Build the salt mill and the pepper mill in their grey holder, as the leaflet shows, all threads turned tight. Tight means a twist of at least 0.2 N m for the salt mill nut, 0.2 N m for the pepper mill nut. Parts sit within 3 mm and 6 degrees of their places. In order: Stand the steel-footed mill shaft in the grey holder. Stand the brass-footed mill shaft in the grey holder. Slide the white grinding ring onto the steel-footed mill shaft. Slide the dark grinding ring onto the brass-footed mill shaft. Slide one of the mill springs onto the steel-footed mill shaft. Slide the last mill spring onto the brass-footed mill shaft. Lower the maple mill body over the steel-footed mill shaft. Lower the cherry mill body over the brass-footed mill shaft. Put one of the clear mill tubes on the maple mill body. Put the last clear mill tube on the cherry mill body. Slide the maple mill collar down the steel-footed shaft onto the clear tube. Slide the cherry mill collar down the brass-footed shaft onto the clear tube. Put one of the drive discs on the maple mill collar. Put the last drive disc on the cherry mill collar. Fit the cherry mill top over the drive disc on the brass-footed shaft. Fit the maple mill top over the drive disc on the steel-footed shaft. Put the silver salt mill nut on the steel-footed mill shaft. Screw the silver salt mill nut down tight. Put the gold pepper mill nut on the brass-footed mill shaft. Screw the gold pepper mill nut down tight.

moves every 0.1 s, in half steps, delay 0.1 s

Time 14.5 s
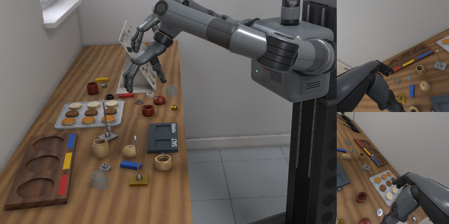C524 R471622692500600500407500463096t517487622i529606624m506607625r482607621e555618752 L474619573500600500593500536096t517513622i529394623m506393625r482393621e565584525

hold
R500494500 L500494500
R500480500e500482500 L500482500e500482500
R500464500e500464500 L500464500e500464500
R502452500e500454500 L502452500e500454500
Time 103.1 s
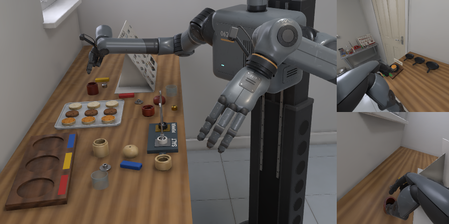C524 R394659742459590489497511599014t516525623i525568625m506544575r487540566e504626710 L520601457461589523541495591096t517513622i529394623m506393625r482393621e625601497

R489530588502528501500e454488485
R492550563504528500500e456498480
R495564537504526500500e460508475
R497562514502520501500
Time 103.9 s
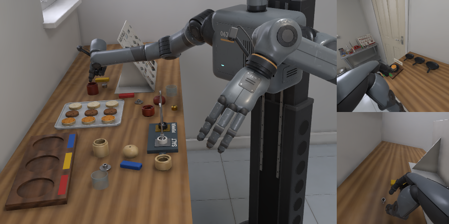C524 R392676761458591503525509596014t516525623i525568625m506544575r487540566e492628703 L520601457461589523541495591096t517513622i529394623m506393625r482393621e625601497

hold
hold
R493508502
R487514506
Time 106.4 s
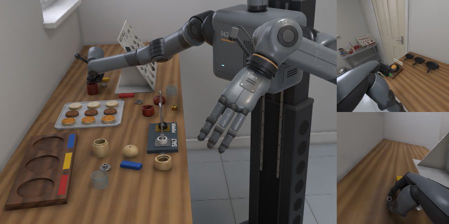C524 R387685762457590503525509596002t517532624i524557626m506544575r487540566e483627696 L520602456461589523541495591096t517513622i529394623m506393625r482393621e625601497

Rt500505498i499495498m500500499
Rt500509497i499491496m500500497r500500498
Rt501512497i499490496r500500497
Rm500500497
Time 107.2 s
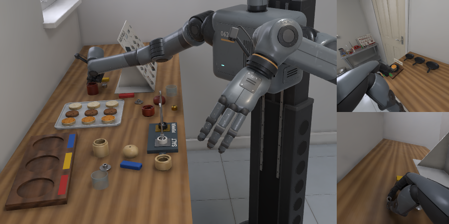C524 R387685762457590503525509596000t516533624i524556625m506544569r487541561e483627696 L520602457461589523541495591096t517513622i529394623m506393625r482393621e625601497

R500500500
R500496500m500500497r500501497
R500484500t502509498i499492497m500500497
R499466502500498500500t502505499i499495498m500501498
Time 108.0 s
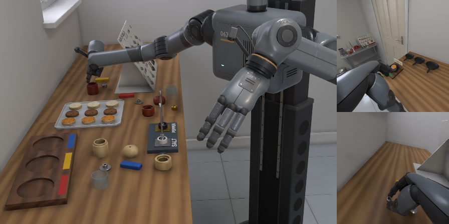C524 R388673759458591499516509598001t516533624i524556625m506544566r487542558e492626705 L520601457461589523541495591096t517513622i529394623m506393625r482393621e625601497

R515470412498466499500t502508498i499492498m500500499e568512529
R515476401498466499500i499491497m500501498r500501499e560512522
R515478397500466500500t502509497i499490496r500501498e554510516
R517480397498466499500t502511497i499490496e545506512
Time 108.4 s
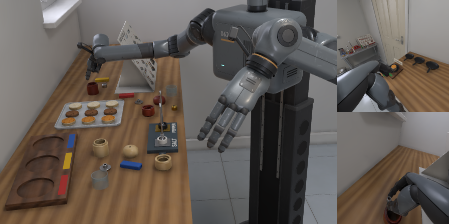C524 R391667739459591489491508599001t516533624i524556625m506545565r487542558e506628710 L520601457461589523541495591096t517513622i529394623m506393625r482393621e625601497

R515480397497466501500m500500499e537504509
R515480397498466499500r500500499
R514482399498466499500
R515482397498464499500
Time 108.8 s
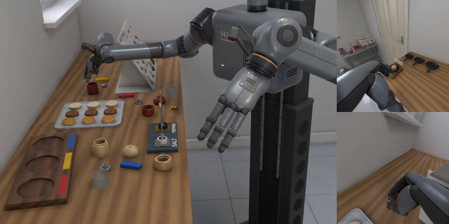C524 R395662716463591479467508594000t516533623i524555625m506545564r486543557e512629711 L520601457461589523541495591096t517513622i529394623m506393625r482393621e625601497

R515482395498464499500e514494507
R514478394498464499500e508490507
R512478398498466499500e500494504
R512480398498466499500e495494502
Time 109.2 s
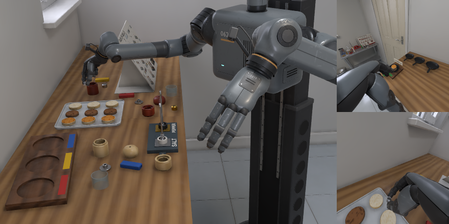C524 R399658693470591470443509582000t516533623i524555625m506545564r486543556e514628713 L520601457461589523541495591096t517513622i529394623m506393625r482393621e625601497

R515480397500466500500e491494501
R515478397500466500500t503509497e485494499
R515480397498466499500i499492497e479492499
R514480394498466499500t503507498i499493498e473490498
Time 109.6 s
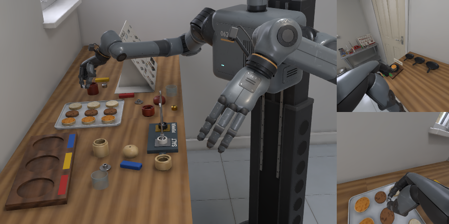C524 R402654671479591464425508565000t516533623i524555625m506545564r486543556e511627713 L520601457461589523541495591096t517513622i529394623m506393625r482393621e625601497

R512480398498466499500t503506499i499495498r500500501e469490497
R513478396498464499500t503505499m500500501e464490493
R513478396500466500500t502506498i499494497e459488491
R513478396500466500500t502508498i500493497e455486490
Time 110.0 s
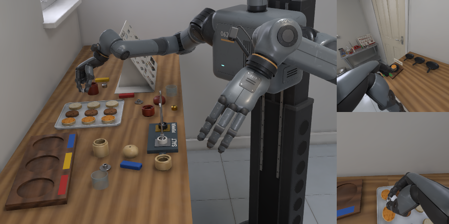C524 R406649648489591459410509544002t518533624i524556625m506545564r486543557e503624711 L520601457461589523541495591096t517513622i529394623m506393625r482393621e625601497

R515480397498466499500t501507498i499494498e452486485
R515478397498466499500t501508498i499493498e449484481
R515478397498466499500t501509498i499492497e443480477
R513480400498468499500t502510497i499490496m500500499
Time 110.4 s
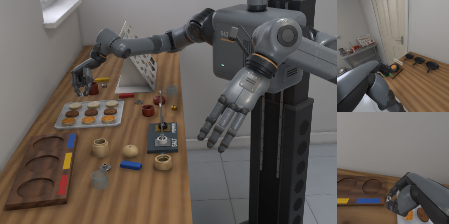C524 R410644622501591458402509516001t517533623i524556625m506545565r486543557e492620707 L520601457461589523541495591096t517513622i529394623m506393625r482393621e625601497

R510484416498474499500i499489496r500500499
R506488443499480502500t503510497
R505492470499488502500
Rt502509498i499491497
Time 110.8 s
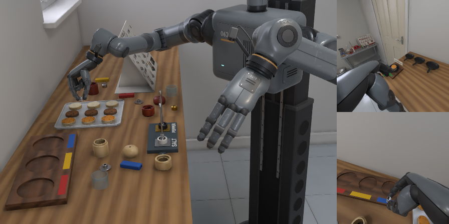C524 R412642609507591459400509501000t517533623i524556625m506545564r486543556e484617703 L520602456461589523541495591096t517513622i529394623m506393625r482393621e625601497

R500498500498500499500t502505499i500495498
R500500500t502504499m500500502r500500502
Rr500499502
Rm500499503r500499503 B499500504
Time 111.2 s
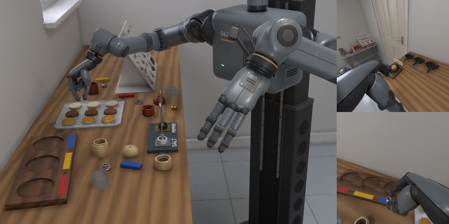C524 R412641609508591458400509501002t517533624i524556625m506545565r486543557e484618703 L520601457461589523541495591096t517513622i529394623m506393625r482393621e625601497

Ri499496499 B496500516
B492500529
L506498500 B492500534
R504496500 B495500523
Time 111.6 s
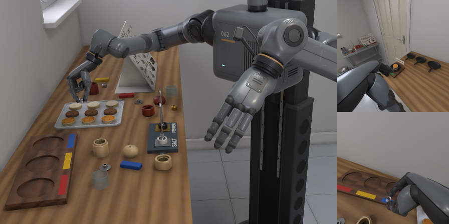C524 R414642603510590458400509497001t518533623i524557625m506544567r487542560e481618699 L528602456460589521537495593096t517513622i529394623m506393625r482393621e633601501

R501498498 L501500498 B496500502
B493500480
B487500463
R498502510 L495496511 B481501452
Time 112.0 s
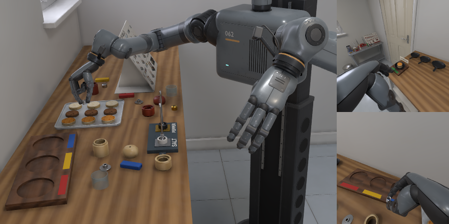C524 R416642606509591459400509498001t518533623i524557625m506544567r487542560e487618706 L529602457460589522538494592096t517513622i529394623m506393625r482393621e631601501

R504496512 L502494511 B477501445
B474501441
B473501439
R500500498 L499502496 B473501435
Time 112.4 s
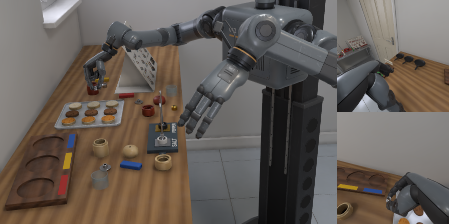C524 R425641645501590457402509517001t518533623i524557625m506544567r487542560e514618729 L507601478465589529555495584096t517513622i529394623m506393625r482393621e614601501

B473501434
B474501437
Rt500505499m500500501 B477501445
B481500454
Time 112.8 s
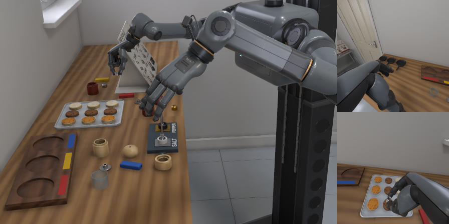C524 R442641684492590458407509537001t518533623i524557625m506544567r487542560e546618747 L488601503471589535571495571096t517513622i529394623m506393625r482393621e598601503

R500500494 L502502494 B486500465
B492500477
R495500494
L498502496
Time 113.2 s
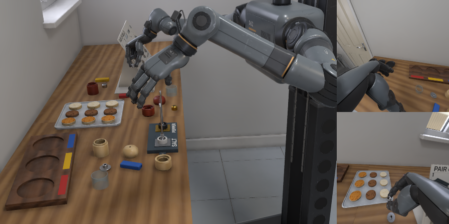C524 R453641699488590459411509545001t517533623i524557625m506544568r487542560e558618752 L482601515475589538577495564096t517513622i529394623m506393625r482393621e593601505

hold
R500500498
hold
L502498502
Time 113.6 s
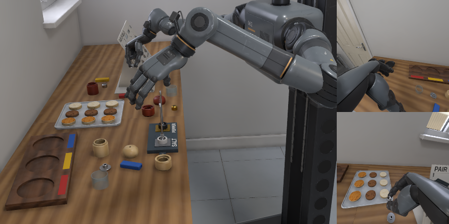C524 R452641698488591459411509545001t517533623i524557625m506544568r487542560e557618752 L482602514475589538577495564096t517513622i529394623m506393625r482393621e593601505

hold
hold
hold
hold
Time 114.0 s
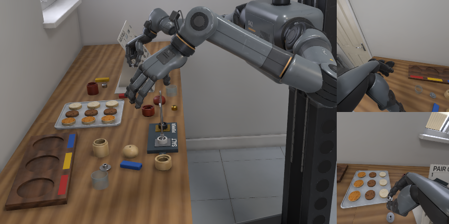C524 R452641699488591459411509545001t517533623i524557625m506544568r487542560e558618752 L481601515475589538577495564096t517513622i529394623m506393625r482393621e593601505

R505498487500494500500
R511496471500486500500
R517494452500476500500
R522494437500468500500
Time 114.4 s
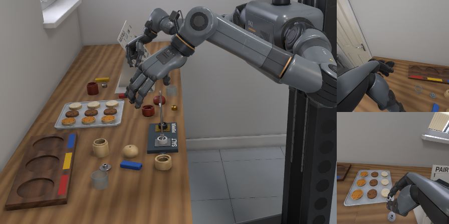C524 R454641693492591458407509536001t517533624i524557625m506544568r487542560e557617752 L481601515475589538577495564096t517513622i529394623m506393625r482393621e593601505

R523494431500464500500
R525492429500462500500
R525492427498462500500i499495498
R525492427498462500500t501505499i499493498m500500499
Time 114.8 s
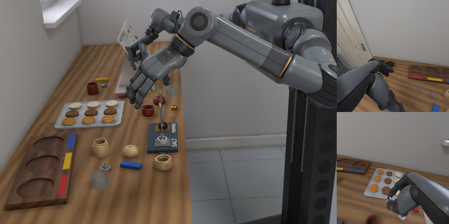C524 R460639678504591458401509509001t517533624i524556625m506544568r487542560e553616751 L481601515475589538577495564096t517513622i529394623m506393625r482393621e593601505

R525494427500462500500t501507498i499493497r500500499e469486495
R524494425500462500500t502508498i499492497m500501498
R526492425500462500500t502507498i499494497m500501498r500501498
R525492427498462500500t502508498i499493497m500501498
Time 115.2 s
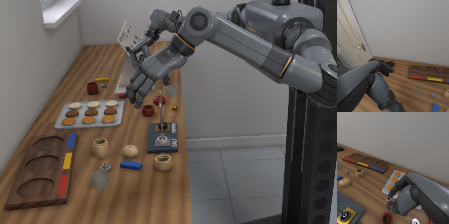C524 R465638664514591461402509485001t516533624i524556625m506544566r487542559e545614749 L481601515475589538577495564096t517513622i529394623m506393625r482393621e593601505

R525492427498462498500t502509498i499492497m500500498
R524494425500462498500t502510497i499490496r500500499
R525492427500464500500
R527492427498464500500
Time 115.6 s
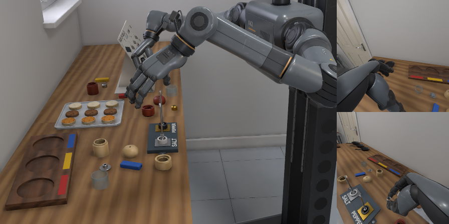C524 R471637648525591467410509458000t516534623i524556625m506545564r486543557e534615743 L481601515475589538577495564096t517513622i529394623m506393625r482393621e593601505

R527494429498464500500
R523498433500466500500t502508498i499491497
R517504450500474500500t502507498i499493497m500500499
R511512467498484500500t502504499i499496499m500500501
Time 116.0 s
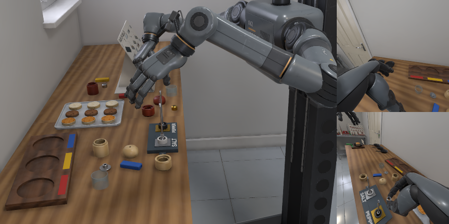C524 R477636633533591474424509436000t516534623i524556625m506545564r486542557e524618735 L481601515475589538577495564096t517513622i529394623m506393625r482393621e593601505

R507514485498492500500m500500502r500500501
R504512496m500500503r500499502
hold
hold
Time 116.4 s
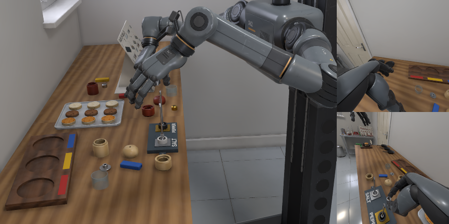C524 R478639630534591475427509432001t517533623i524557625m506545566r487542558e524619734 L481601515475589538577495564096t517513622i529394623m506393625r482393621e593601505

hold
hold
R500500502
hold
hold
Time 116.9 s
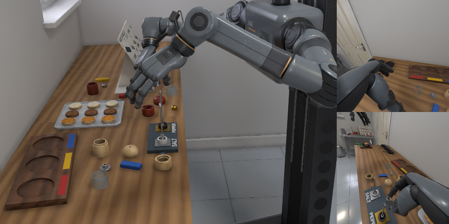C524 R478639631534591475427509432001t517533623i524557625m506545567r487542559e524619734 L481601515475589538577495564096t517513622i529394623m506393625r482393621e593601505

hold
R506504499502500500500
R514510499504500500500
R514512499504500500500
R510514499
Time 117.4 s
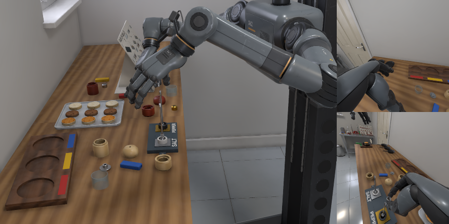C524 R479640630534591477427510432001t517533623i524557625m506545567r487542559e524619734 L481602515475589538577495564096t517513622i529394623m506393625r482393621e593601505

R506514499
R502512500
R500508500
R500506500
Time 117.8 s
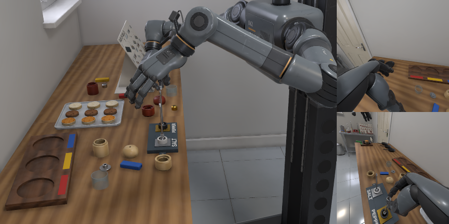C524 R480643630534591477427511432001t517533623i524557625m506545567r487542559e525620735 L481601515475589538577495564096t517513622i529394623m506393625r482393621e593601505

hold
hold
hold
R500516500
